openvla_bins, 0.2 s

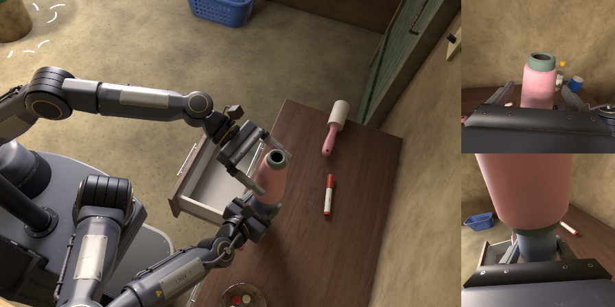R 94 123 933, 58 -44 69, 78 55 -30, 67. L 95 43 784, 76 64 -5, -60 68 -42, 100. Camera 1879, 3 -51 -86

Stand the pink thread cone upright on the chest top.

128 128 128 128 128 128 133 132 131 127 128 128 128 232
